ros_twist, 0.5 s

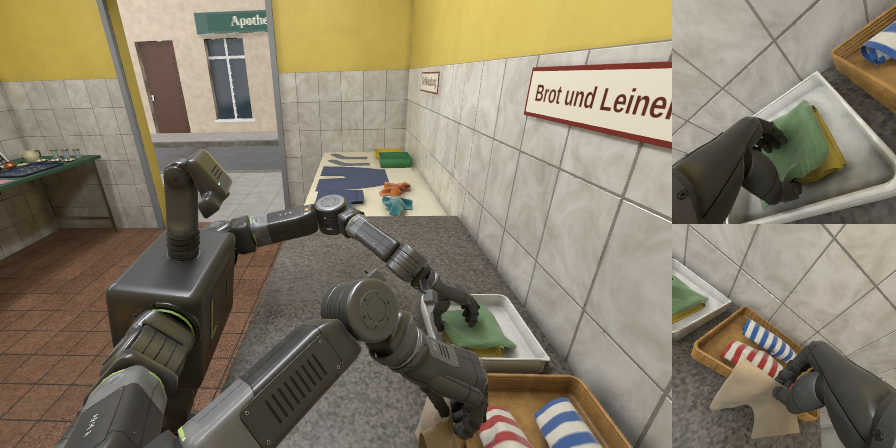R 538 -328 178, 14 -2 -99, 98 -10 14, 0, tips 16 36 124, 21 51 126, 5 50 125, -13 47 122, -27 49 109. L 678 1 33, 14 1 -99, -99 -6 -14, 60, tips 15 -9 124, 21 -84 125, 4 -84 125, -13 -84 121, -28 -87 109. Base. Camera 377 -637 604, 2 91 -41, 100 -3 -3

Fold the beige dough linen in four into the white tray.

right_twist: {linear: {x: 0.000, y: 0.000, z: 0.000}, angular: {x: 0.00, y: 0.00, z: 0.00}}
right_gripper: {position: 0.000}
right_thumb: {thumb_x: 0.000, thumb_y: 0.000, thumb_z: 0.000}
right_index: {index_x: 0.000, index_y: 0.000, index_z: 0.000}
right_middle: {middle_x: 0.000, middle_y: 0.000, middle_z: 0.000}
right_ring: {ring_x: 0.000, ring_y: 0.000, ring_z: 0.000}
right_little: {little_x: 0.000, little_y: 0.000, little_z: 0.000}
left_twist: {linear: {x: 0.012, y: 0.001, z: 0.005}, angular: {x: 0.02, y: -0.19, z: 0.00}}
left_gripper: {position: 0.060}
left_thumb: {thumb_x: 0.000, thumb_y: 0.000, thumb_z: 0.000}
left_index: {index_x: 0.000, index_y: 0.000, index_z: 0.000}
left_middle: {middle_x: 0.000, middle_y: 0.000, middle_z: 0.000}
left_ring: {ring_x: 0.000, ring_y: 0.000, ring_z: 0.000}
left_little: {little_x: 0.000, little_y: 0.000, little_z: 0.000}
cmd_vel: {linear: {x: 0.000, y: 0.000}, angular: {z: 0.000}}
